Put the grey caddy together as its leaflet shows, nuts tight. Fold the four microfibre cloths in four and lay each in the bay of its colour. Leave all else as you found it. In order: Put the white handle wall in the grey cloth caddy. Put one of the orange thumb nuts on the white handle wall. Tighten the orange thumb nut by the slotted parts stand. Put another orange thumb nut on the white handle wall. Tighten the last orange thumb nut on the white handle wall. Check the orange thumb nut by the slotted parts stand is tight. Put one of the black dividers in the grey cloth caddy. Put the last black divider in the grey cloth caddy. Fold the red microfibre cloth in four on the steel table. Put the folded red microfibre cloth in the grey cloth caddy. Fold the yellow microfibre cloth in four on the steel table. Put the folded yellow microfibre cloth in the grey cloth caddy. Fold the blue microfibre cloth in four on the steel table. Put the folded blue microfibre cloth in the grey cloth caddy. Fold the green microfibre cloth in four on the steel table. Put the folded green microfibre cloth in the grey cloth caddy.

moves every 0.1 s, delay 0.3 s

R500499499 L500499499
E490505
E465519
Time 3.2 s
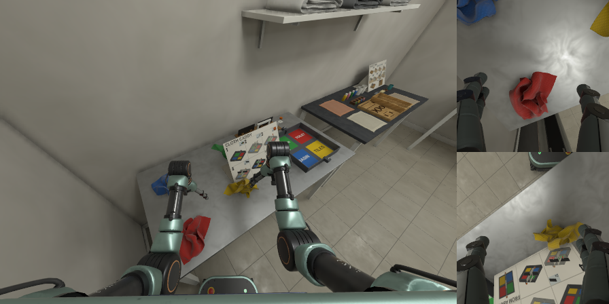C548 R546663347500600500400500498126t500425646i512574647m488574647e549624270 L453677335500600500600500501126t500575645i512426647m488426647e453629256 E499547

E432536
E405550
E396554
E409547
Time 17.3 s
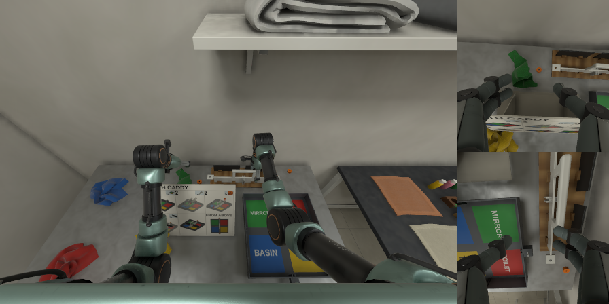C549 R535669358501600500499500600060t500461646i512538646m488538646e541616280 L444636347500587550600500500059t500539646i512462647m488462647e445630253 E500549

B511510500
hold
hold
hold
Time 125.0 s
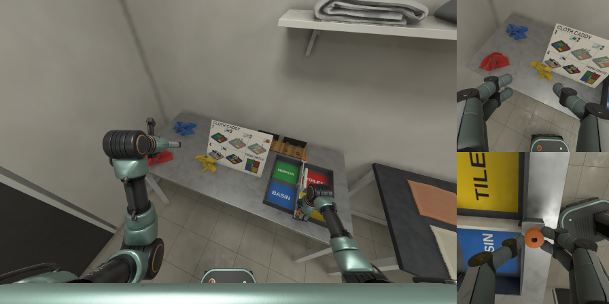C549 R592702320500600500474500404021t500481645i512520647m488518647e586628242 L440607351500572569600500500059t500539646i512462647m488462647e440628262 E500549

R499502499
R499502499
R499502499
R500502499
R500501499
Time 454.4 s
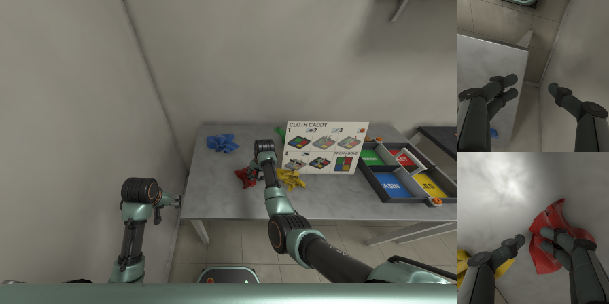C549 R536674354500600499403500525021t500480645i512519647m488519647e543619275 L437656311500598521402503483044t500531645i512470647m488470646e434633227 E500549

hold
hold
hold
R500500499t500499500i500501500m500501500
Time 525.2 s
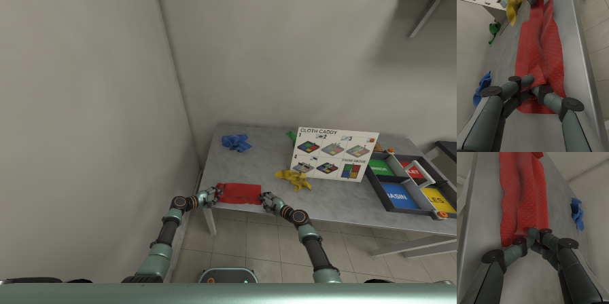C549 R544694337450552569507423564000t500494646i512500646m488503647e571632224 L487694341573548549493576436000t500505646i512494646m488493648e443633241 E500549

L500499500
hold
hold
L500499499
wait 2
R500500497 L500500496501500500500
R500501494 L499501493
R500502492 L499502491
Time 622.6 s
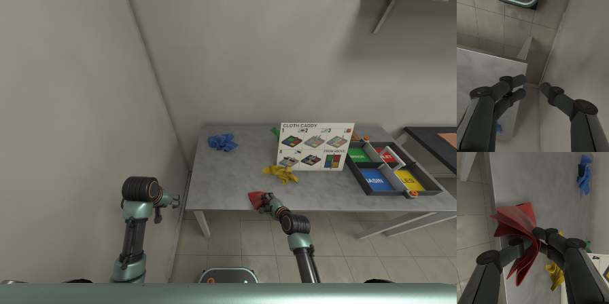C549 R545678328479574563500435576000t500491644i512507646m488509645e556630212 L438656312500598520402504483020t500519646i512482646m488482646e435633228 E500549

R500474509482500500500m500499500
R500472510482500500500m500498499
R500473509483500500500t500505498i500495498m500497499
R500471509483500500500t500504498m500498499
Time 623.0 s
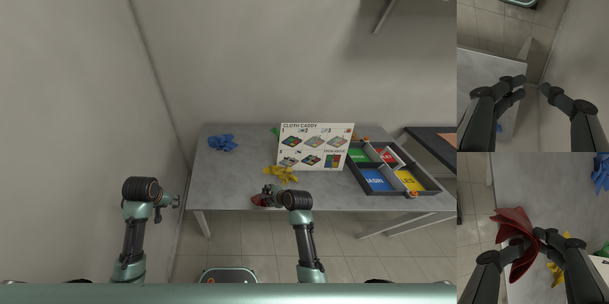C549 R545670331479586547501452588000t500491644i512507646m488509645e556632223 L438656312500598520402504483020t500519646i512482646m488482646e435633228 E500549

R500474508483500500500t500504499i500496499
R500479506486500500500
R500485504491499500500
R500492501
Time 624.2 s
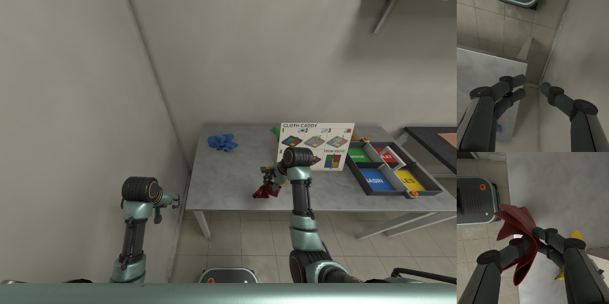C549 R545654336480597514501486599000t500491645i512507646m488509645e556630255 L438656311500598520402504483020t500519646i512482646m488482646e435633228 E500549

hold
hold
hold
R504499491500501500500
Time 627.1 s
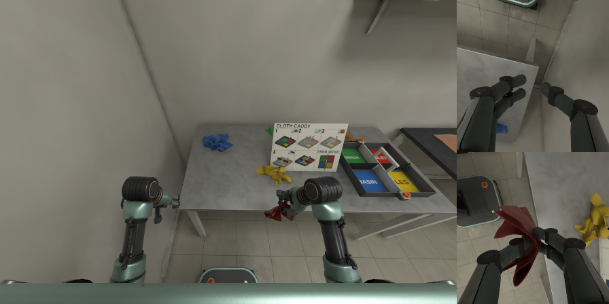C549 R556655311484597520517483597000t500491645i512507646m488509645e577632228 L438656312500598520402504483020t500519646i512482646m488482646e437633228 E500549

B500443506
B500439507
B500436507
B500433507
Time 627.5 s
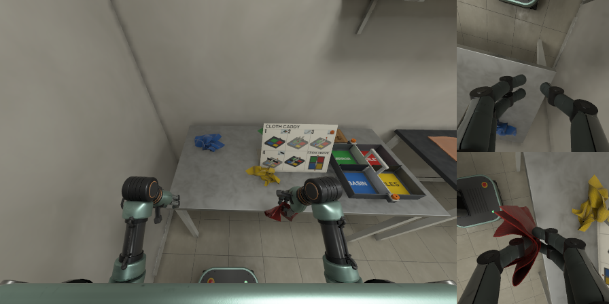C549 R556655311484597520517483597000t500491645i512507646m488509645e578632228 L438656312500598520402504483020t500519646i512482646m488482646e438633228 E500549

B500430507
B500426508
B500425508
B500423508
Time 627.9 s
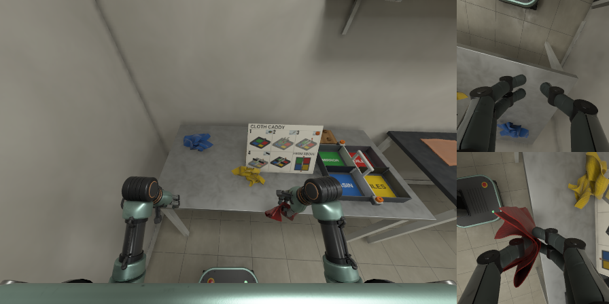C549 R556655311484597520517483597000t500491645i512507646m488509645e574632228 L438656312500598520402504483020t500519646i512482646m488482646e435633228 E500549

B500422508
B500422508
B500420508
B501420508
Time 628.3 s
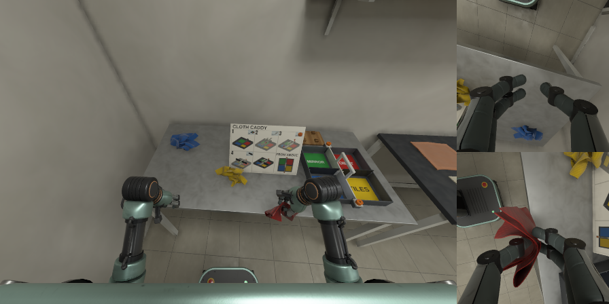C549 R556655311484597520517483597000t500491645i512507646m488509645e574632228 L438656312500598520402504483020t500519646i512482646m488482646e435633228 E500549

B501422508
B500423508
B500422508
B500423508
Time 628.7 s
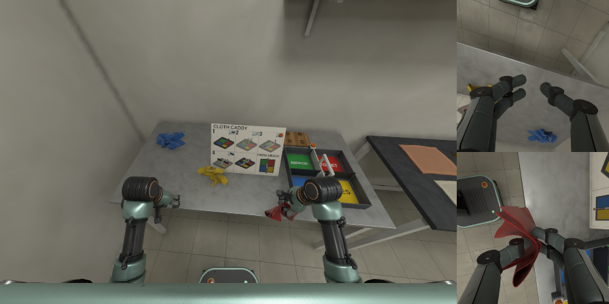C549 R556655311484597520517483597000t500491645i512507646m488509645e577632228 L438656312500598520402504483020t500519646i512482646m488482646e438633228 E500549

B500427508
B500429507
B500433507
B500436507
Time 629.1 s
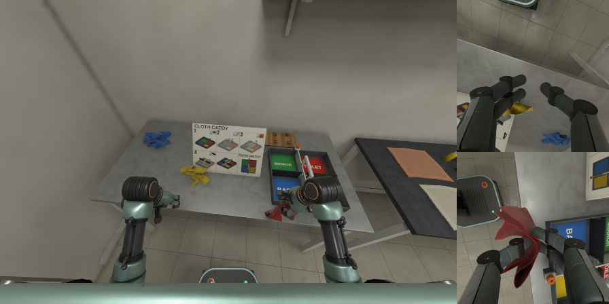C549 R556655311484597520517483597000t500491645i512507646m488509645e578632228 L438656312500598520402504483020t500519646i512482646m488482646e438633228 E500549

B500438507
B500443506
B500445505
B500450505
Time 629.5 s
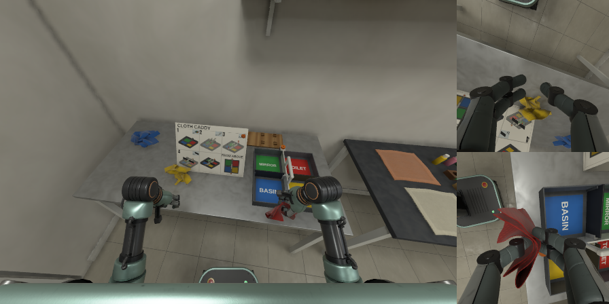C549 R556655311484597520517483597000t500491645i512507646m488509645e577632228 L438656312500598520402503483020t500519646i512482646m488482646e437633228 E500549

B500455505
B500459505
B500466503
B500471503
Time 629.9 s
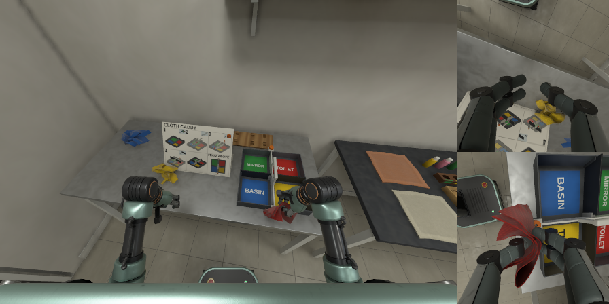C549 R556655311484597520517483597000t500491645i512507646m488509645e576632228 L437656312500598520402503483020t500519646i512482646m488482646e436633228 E500549

B500477502
B500481502
B500487501
B500493501
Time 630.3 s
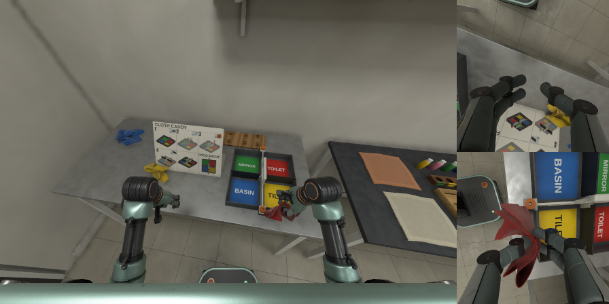C549 R556655311484597520517483597000t500491645i512507646m488509645e574632227 L437656312500598520402503483020t500519646i512482646m488482646e435633228 E500549

B503497500
B513497500
B528495500
B543493501
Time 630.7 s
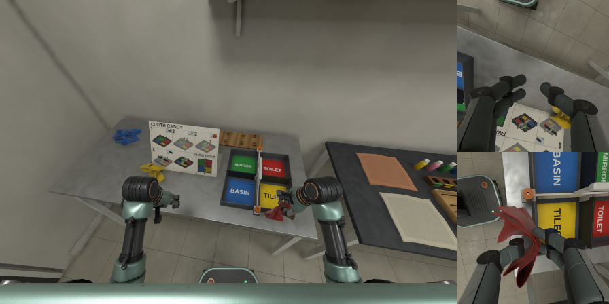C549 R556655311484597520517483597000t500491645i512507646m488509645e573632228 L437656312500598520402503483020t500519646i512482646m488482646e434633228 E500549

B554491501
B559490500
L501500501500500500500 B560489500
B555490500
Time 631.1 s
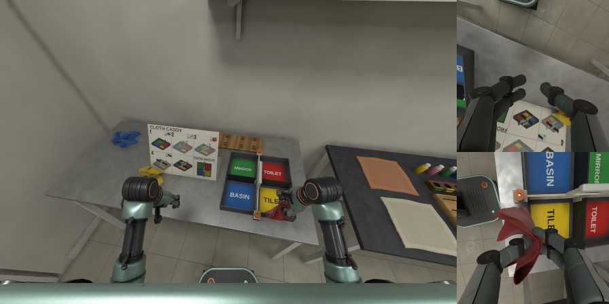C549 R556654312484597521517482597000t500491645i512507646m488509645e575632233 L438656313500598521402504483020t500519646i512482646m488482646e436633234 E500549

B544492501
B529495500
B513498500
hold
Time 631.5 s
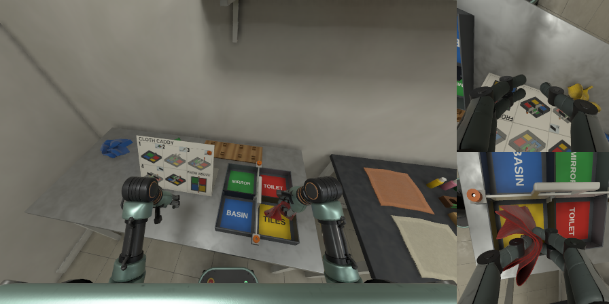C549 R556655310484597520517483597000t500491645i512507646m488509645e574631227 L438656311500598520402504483020t500519646i512482646m488482646e435633227 E500549

hold
hold
hold
hold
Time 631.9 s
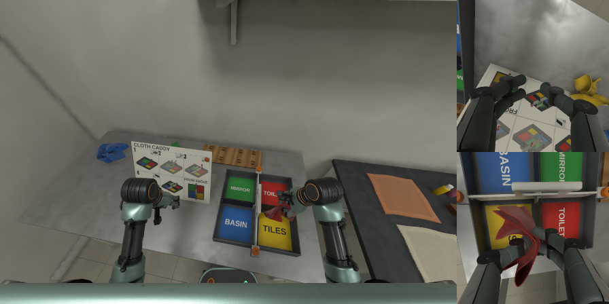C549 R556654310484597520517483597000t500491645i512507646m488509645e574631226 L438656310500598521402504483020t500519646i512482646m488482646e434633226 E500549

hold
L500499499
hold
hold
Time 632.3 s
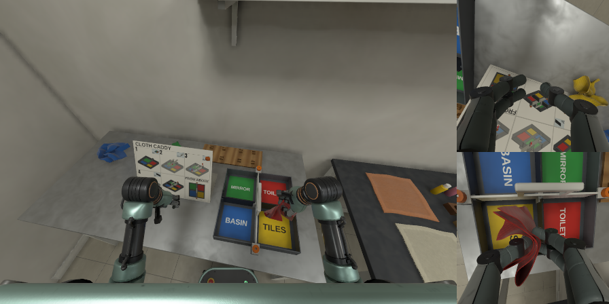C549 R556655311484597520517483597000t500491645i512507646m488509645e574632227 L438656311500598521402504483020t500519646i512482646m488482646e435633227 E500549

hold
hold
hold
hold
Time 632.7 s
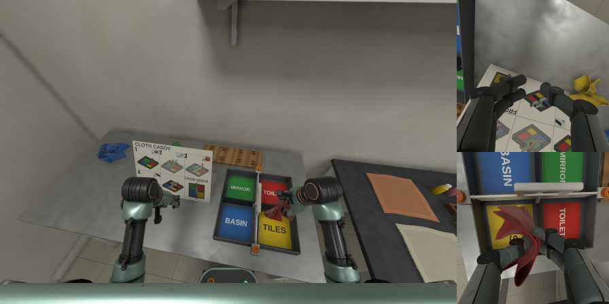C549 R556655311484597520517483597000t500491645i512507646m488509645e574632228 L438656312500598521402504483020t500519646i512482646m488482646e435633228 E500549

hold
hold
hold
R501505501499500500500
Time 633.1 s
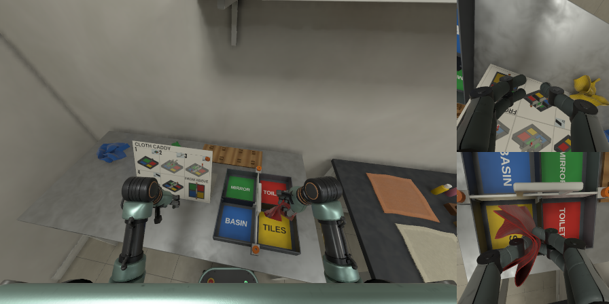C549 R556655311484597520517483597000t500491645i512507646m488509645e574632227 L438656311500598521402504483020t500519646i512482646m488482646e435633227 E500549

R502510504498500500500
R502515506496500501500
R502517508496500501500
R503516511495500501500
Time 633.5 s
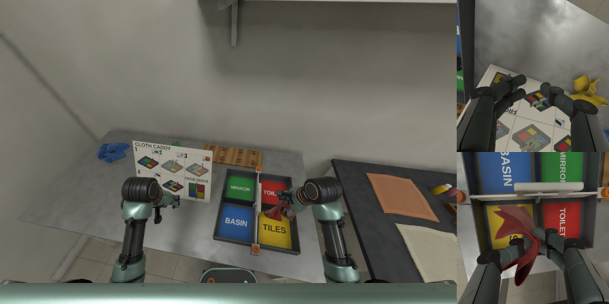C549 R556655311484597520517483597000t500491645i512507646m488509645e574632228 L438656312500598521402504483020t500519646i512482646m488482646e435633228 E500549

R504512515495500501500
R504508518495500501500
R504506520495500501500
R503504521495500501500
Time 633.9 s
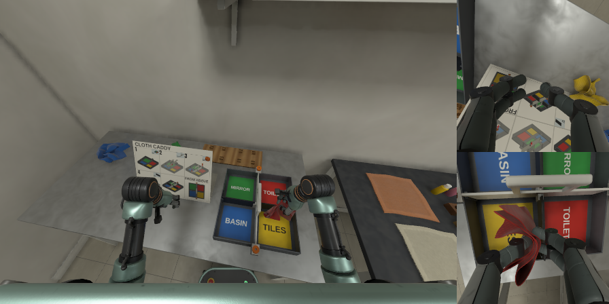C549 R557663315483598513517490598000t500491645i512507646m488509645e574632234 L438656312500598521402504483020t500519646i512482646m488482646e435633228 E500549

R503503521495500501500
R503505521494500501500
R504507520494500501500
R504509519493500501500
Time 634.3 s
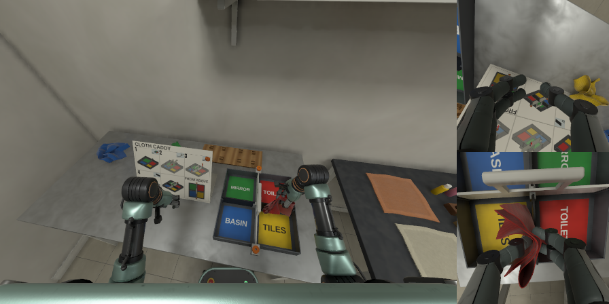C549 R559665322481598506517497599000t500491645i512507646m488509645e574631243 L438656311500598521402504483020t500519646i512482646m488482646e435633227 E500549

R504509519494500500500
R504509519494500500500
R503509520494500501500
R503511519495500501500
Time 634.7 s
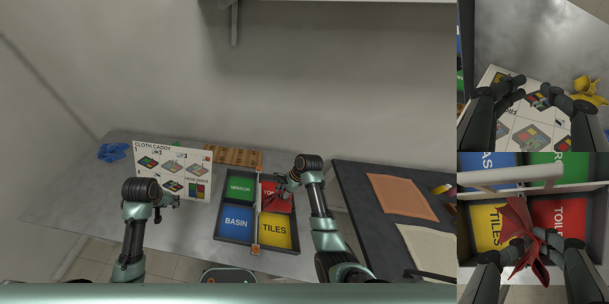C549 R560669332479598495517508598000t500491645i512507646m488509645e572628258 L438656311500598521402504483020t500519646i512482646m488482646e435633227 E500549

R503512517496500501500t500505498i500495498m500497499
R503513516496500501500i500496498
R503512516496500500500t500506497i500495498
R502511514497500500500t500507497i500494498m500496499
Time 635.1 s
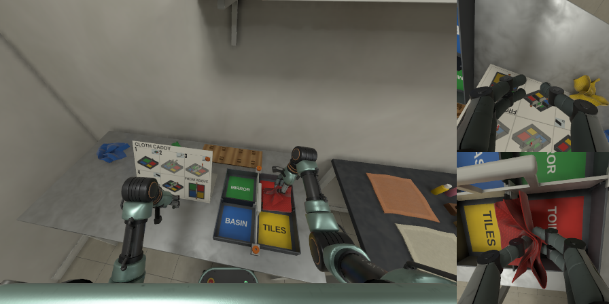C549 R562674340478597487516516597000t500491645i512507646m488509645e571623269 L438656311500598521402504483020t500519646i512482646m488482646e435633227 E500549

R502508510498500500500t500508496i500493497m500495498
R501504505t500507497i500494498m500496499
Rt500504498i500496498m500498499
hold
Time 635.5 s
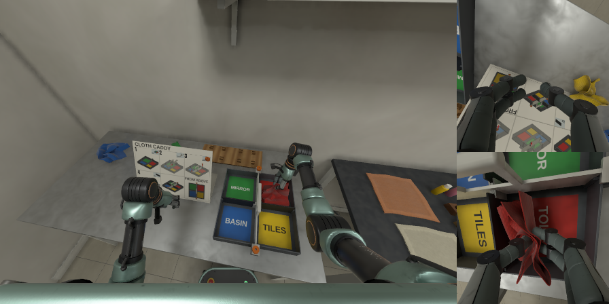C549 R563679346478596482516522596000t500491645i512507646m488508645e570618278 L438656311500598521402504483020t500519646i512482646m488482646e435633227 E500549

R500498499
hold
Rm500498500
hold
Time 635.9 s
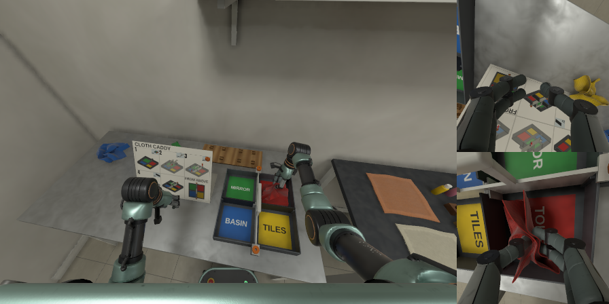C549 R563680347478596481516523596000t500491645i512507646m488508645e570618279 L438656311500598521402504483020t500519646i512482646m488482646e435633227 E500549

R500498499
hold
R500498499
hold
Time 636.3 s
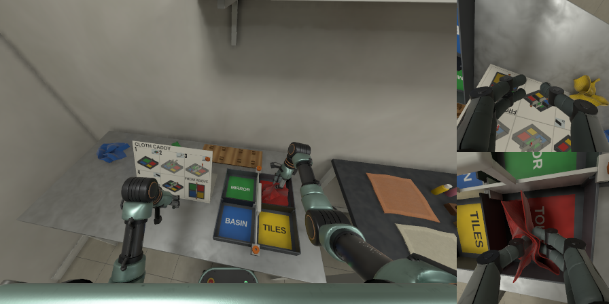C549 R563680347478596481516522596000t500491645i512507646m488509646e570618279 L438656311500598521402504483020t500519646i512482646m488482646e435633227 E500549

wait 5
R500502501
R501506502
R501509504499500500500
R501510505
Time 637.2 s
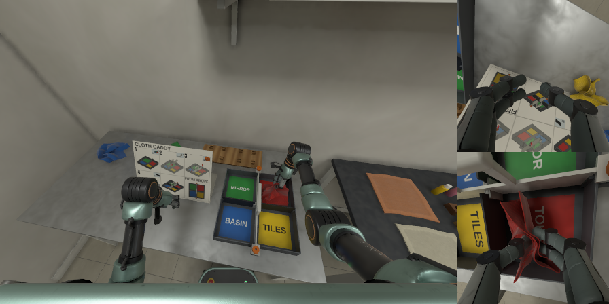C549 R563679347478596481516522596000t500491645i512507646m488508646e570618279 L438656311500598521402504483020t500519646i512482646m488482646e435633227 E500549

R501511506
R501511505500500500500
R501511505
R501511504501500500500
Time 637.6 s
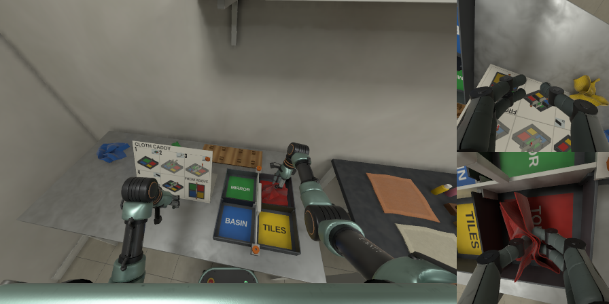C549 R563684349478595480516524596000t500491645i512507646m488508646e570615283 L438656311500598521402504483020t500519646i512482646m488482646e435633227 E500549

R500511505502500500500
R500511504502500500500
R500508504502500500500
R501506502502500499500
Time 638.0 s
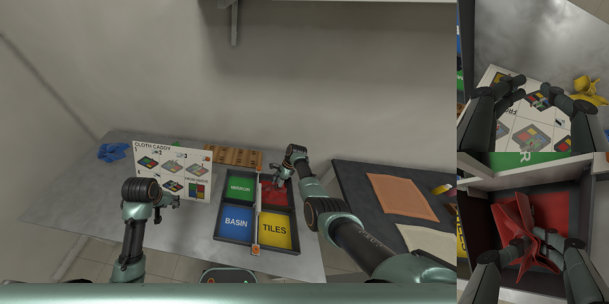C549 R564689352477595481516523596000t500491645i512507646m488508646e569611287 L438656311500598521402504483020t500519646i512482646m488482646e435633227 E500549

hold
R500501499
hold
hold
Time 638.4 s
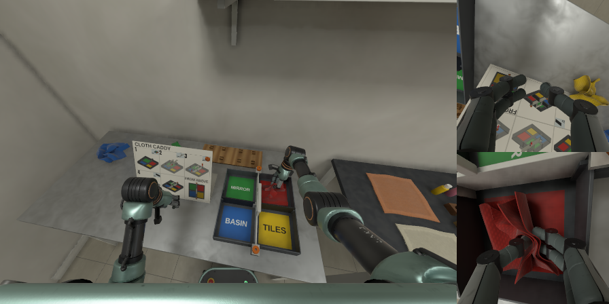C549 R564692354478596483516521596000t500491645i512507646m488508646e569609289 L438656311500598521402504483020t500519646i512482646m488482646e435633227 E500549

hold
R499492495501500499500
R498484491501500498500
R498477487501500496500
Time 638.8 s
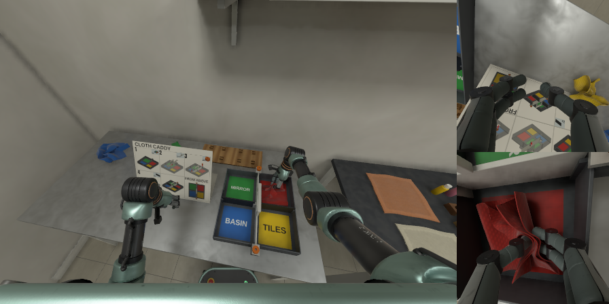C549 R564693354478596483516521596000t500491645i512507646m488508646e569609289 L438656311500598521402504483020t500519646i512482646m488482646e435633227 E500549

R497474486502499495500t500506498i500495499m500497499
R495473484503499494500t500507497i500494498m500496498
R495475482503499493500t500508496i500493497m500495498
R494476480504499492500t500510495i500491496m500494497
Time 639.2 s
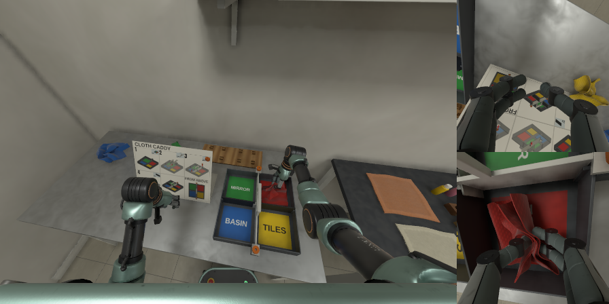C549 R563685350483597485517518597000t500491645i512507646m488508646e568617280 L438656311500598521402504483020t500519646i512482646m488482646e434633227 E500549

R494477480504499492500t500511495m500493497
R494479480504499491500i500490496
R495482481505500491500m500493497
R495486483505500492500t500511495
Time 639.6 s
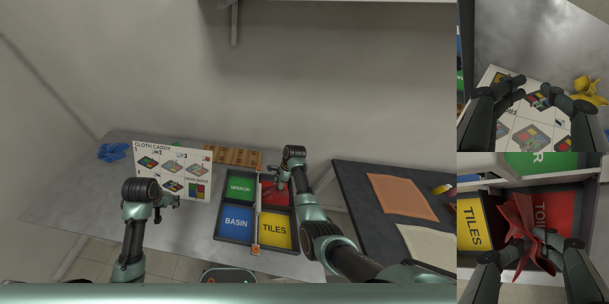C549 R562676343492599490517511598000t500492645i512507646m488508645e565623271 L438656311500598521402504483020t500519646i512482646m488482646e435633227 E500549

R496489485505500492500t500509496i500492497m500494498
R497491488504499493500t500506498i500495498m500497499
R498493490503500494500t500504498i500496498m500498499
R499496495502500497500
